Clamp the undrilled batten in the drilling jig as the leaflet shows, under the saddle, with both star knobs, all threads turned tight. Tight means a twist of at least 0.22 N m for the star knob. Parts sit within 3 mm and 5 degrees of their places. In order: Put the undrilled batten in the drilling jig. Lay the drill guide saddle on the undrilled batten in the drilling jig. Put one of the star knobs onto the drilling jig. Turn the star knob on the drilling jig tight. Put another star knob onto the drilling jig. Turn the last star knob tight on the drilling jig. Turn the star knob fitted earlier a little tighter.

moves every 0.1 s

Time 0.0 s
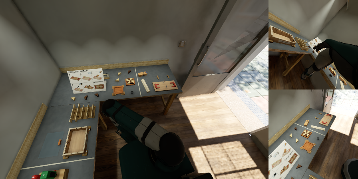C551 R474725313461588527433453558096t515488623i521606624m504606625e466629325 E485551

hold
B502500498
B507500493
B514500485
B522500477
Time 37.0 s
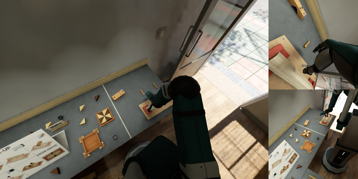C560 R533714355530593520446500584050t516502624i515591626m506543574e541579296 E553560

R442498523497496506500t500505500i500496500m500501500
R440498521497496505500t500512500i500488500m500500498
R439498519497496505500t500498500i500503500m500500501
R438499516497496505500
R438499514498496505500
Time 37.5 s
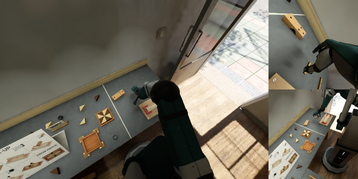C560 R505713364521596516441500581042t515508625i515586626m506543574e526584295 E553560

R438498512497496504500
R437498509497496504500
R437499507497497504500t500499500
R437500505497497504500
R438502502497497504500
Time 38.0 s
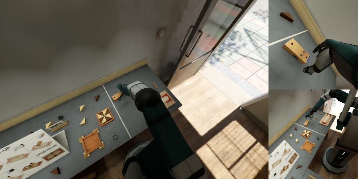C560 R472713370514598511436500577045t515506625i515588626m506544574e512593293 E553560

R456506500
R479510499
R494509499
hold
R499500499501500500500
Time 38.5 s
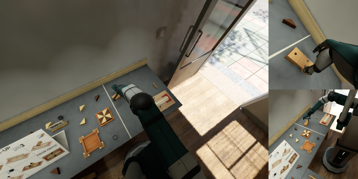C560 R460716369511599510434500575046t515505625i515588626m506544574e507601292 E553560

hold
R500499500500500500500
hold
hold
R500515499t500502500i500498500
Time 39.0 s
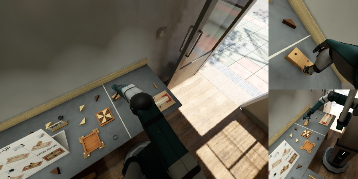C560 R460717370511599510434500575046t515505625i515588626m506544574e507601292 E553560

R500529498t500504500i500496500
R500530498t499500500i500501500
R500521500t500506500i500494500m500500499
R500513499t500502500i500498500m500500499
R500507499t500507500i500493500
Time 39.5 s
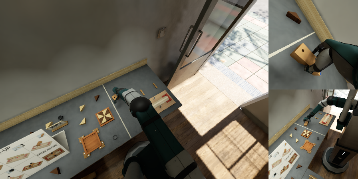C560 R460729369511599510434500575038t515510625i516583626m506544574e506612292 E553560

Rt500499500i500501500m500500501
Rm500500501
hold
hold
Rt500504500i500496500
hold
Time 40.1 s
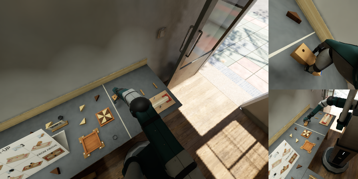C560 R459729369511599510434500575037t515511625i516582626m506544574e506612292 E553560

Ri500496500
Rt500503500i500495500
Rt500503500i500495500
Rt500498500i500495500
hold
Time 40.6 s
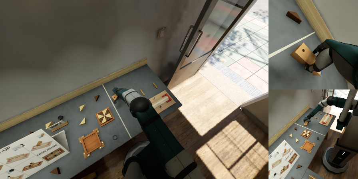C560 R459729369511599510434500575032t515512625i515576626m506544574e506612292 E553560

Rt500504499i500496499m500500499
Rt500508499i500493499m500500497
hold
Rt500507500i500493499m500500497
Rm500500497
Ri501493499m500500497
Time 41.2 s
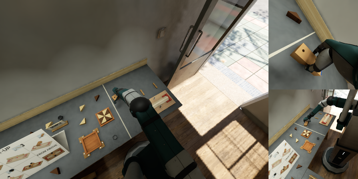C560 R459729369511599510434500575031t515514625i515574625m506544570e506612292 E553560

R501500500500501500500t500507499m500500497
R501500501497506503500
R502500501495512507500m500500497
R502499501494515509500
R502499501494516509500
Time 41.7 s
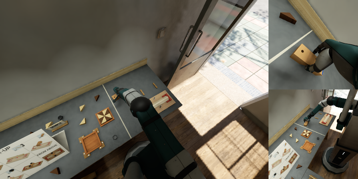C560 R460729369504600503446500584030t514514624i516574626m506544566e507612293 E553560

R502500501495516510500t502507500m500501498
R503500501496515510500
R503500501496515510500
R503500501496515510500
R503500500497515511500
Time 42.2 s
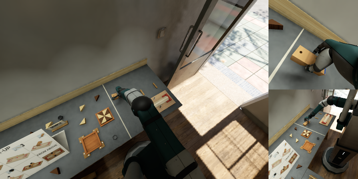C560 R460729369485599496471500596031t514514625i516574626m506545564e508612294 E553560

R503500500498515512500
R503500500498515512500
R503501499498514512500
R503501499499514513500
R503501499500513513500
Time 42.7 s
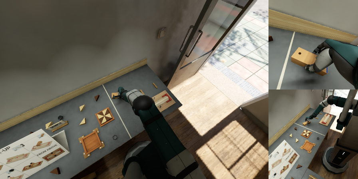C560 R460729369462593499498500600031t515514625i516574626m506545564e509611294 E553560

R503501499501513514500
R503501499501512514500
R503502498502511515500
R502502498503510514500
R502501499502508511500
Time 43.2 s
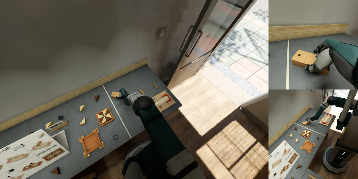C560 R461729369442581511518499598031t515514625i516574625m506545564e510614294 E553560

R501501500501504506500
R501500500500502503500
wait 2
Rt501510499i500490499m500500501
Rt502519497i502482496
Rt503530494i503473492
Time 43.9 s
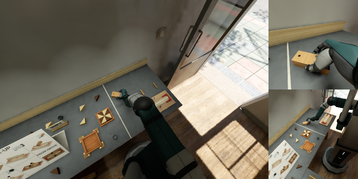C560 R461729369437576515524500597030t515514625i515573626m506545565e510615294 E553560

Rt503530493i504472491m500500499
R500495500t503532493i504471491
R500488500t503531492m500500498
R500480500
R500474499
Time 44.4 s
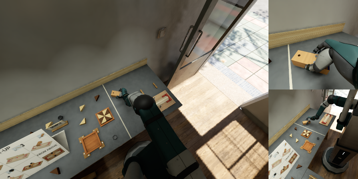C560 R461724369437576515524500597029t515515624i517573626m506545563e510610294 E553560

R500465500
R500460500
R500467500
R499479499
R499490499
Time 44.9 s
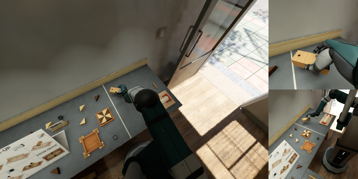C560 R461708369437576515524500597029t515515624i517573626m506545563e511595293 E553560

hold
hold
R526500494500503500500
R552500487500507500500
R564499481500509500500
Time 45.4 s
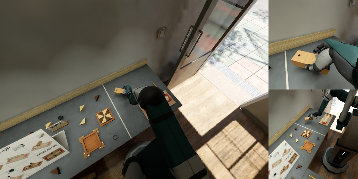C560 R475708366438576519530500595029t515515624i517573626m506545563e515591294 E553560

R562499479500509500500
R560500476500509500500
R560501473500509500500t504531493
R559500470500509500500
R558500468500510500500
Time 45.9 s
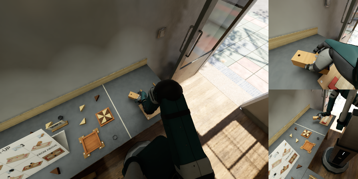C560 R507708352442576530546500589029t516515624i517573626m506545563e528584296 E553560

R557501466500510500500
R556501465500511500500
R556500465500512500500
R556500464500512500500
R556500464499513500500
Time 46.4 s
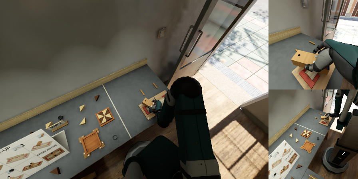C560 R536708334449576541563500577029t516515625i517573626m506545563e545583298 E553560

R557501466499515500500
R559501469500516500500
R561501473500517500500
R563500478500518500500
R564500483500518500500
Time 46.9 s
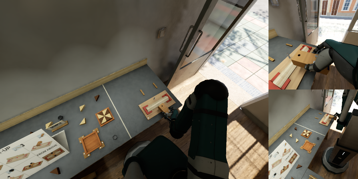C560 R568708321464576554584501555029t516515625i517573626m506545563e568585297 E553560

R564500483500518499500
R562500483500517499500
R546500486500513500500
R527500490500508500500
R513500495t505531492
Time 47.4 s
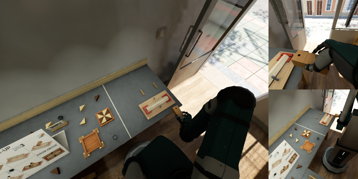C560 R590708315477576561594501535029t516515625i517573626m506545563e587585290 E553560

hold
hold
hold
R500500499500500500500
Rt501531493
B497500501
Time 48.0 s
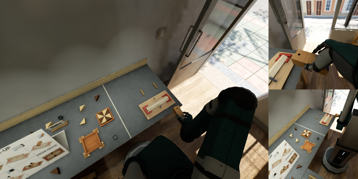C560 R591708314477576561594500534029t519515625i517573626m506545563e588585289 E553560

B489500503
B476500507
B464500510
B453499513
B445499516
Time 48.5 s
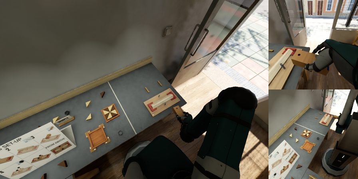C560 R591709314477576561594500535029t518515625i517573626m506545563e587585289 E553560

R500499499 B439499516
B435499517
B435499518
B437499518
B442499516
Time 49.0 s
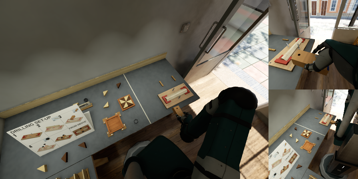C560 R592708314478576561594500534029t518515625i517573626m506545563e588585290 E553560

B448499514
B458499511
B468500508
B481500504
B493500503
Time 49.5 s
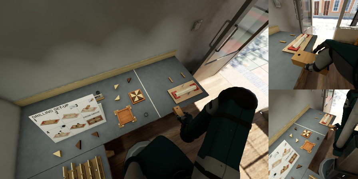C560 R592708315478576561594500534029t518515625i517573626m506545563e589585290 E553560

B501500510
B504500523
B505500538
R498499500t501531492 B506500550
B508500561
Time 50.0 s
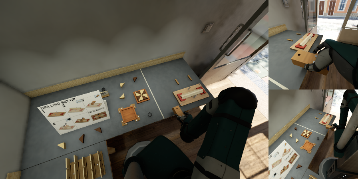C560 R591708315477576561594500535029t517515625i517573626m506545563e588585290 E553560

B509500568
B510501574
R499499500 B510501576
B510501575
B509501572
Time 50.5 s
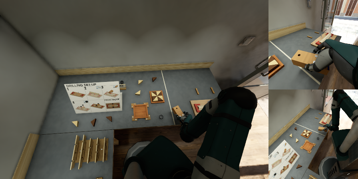C560 R591708315477576561594500535029t516515625i517573626m506545563e586585291 E553560

B508501565
B507500556
B506500545
B505500533
R501500499 B503500519
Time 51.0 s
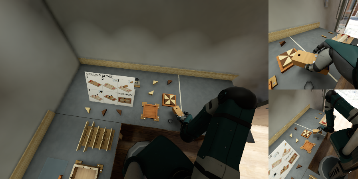C560 R591708315477576561594500535029t516515625i517573626m506545563e588585289 E553560

hold
hold
R500499500
hold
hold
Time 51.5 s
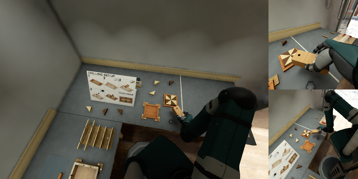C560 R591708314477576561594500534029t516515625i517573626m506545563e588585289 E553560

hold
R524499505500505500500
R549499510499509500500
R561499509499511500500
R562499505499511500500
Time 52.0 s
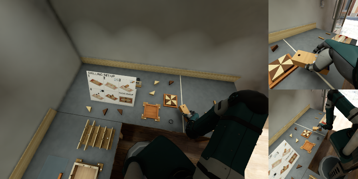C560 R607708318484576563597501524029t516515625i517573626m506545563e595583284 E553560

R561498501499511500500
R563498499499511500500
R563499495499511500500
R563499493499510500500
R562499490499510500500
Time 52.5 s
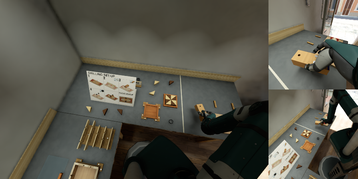C560 R640708318496577563600502505029t516515625i517573626m506545563e606582273 E553560

R562499488499510500500
R561499486499509499500
R561499483499509499500
R560499480500509500500
R559499478500509500500
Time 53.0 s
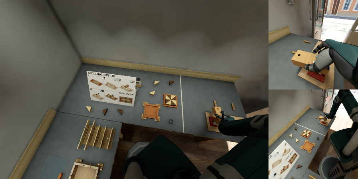C560 R673708312506578562599502488029t516515625i517573626m506545563e616586263 E553560

R558499476499509500500
R555499475499508500500
R540498480500506500500
R523499486500504500500
R510499493
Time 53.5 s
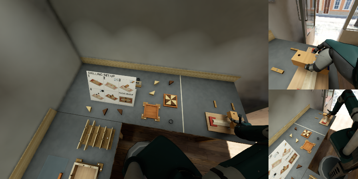C560 R696708302513578561597503476029t516515625i517573626m506545563e622591255 E553560

hold
hold
hold
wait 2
Rt504531492i502471491
hold
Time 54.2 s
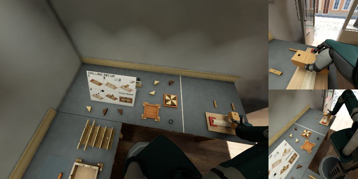C560 R697708301513578561597502476029t516515625i517573626m506545563e623591255 E553560

hold
R499504500499499499500
R499509501498498499500
R499511501
R500509501499499500500
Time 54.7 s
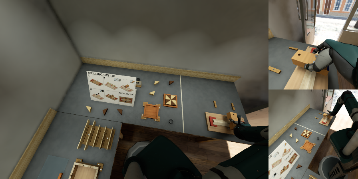C560 R697712302513579559597501478029t518515625i516574626m506545563e623594255 E553560

R499508500
R499507500t501531492
R500505500
R500504499
hold
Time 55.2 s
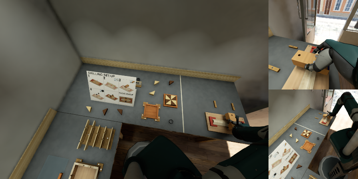C560 R697714302513580559598501478029t517515625i516574626m506545563e624597256 E553560

hold
hold
hold
R500505500
R500511500
R500514500
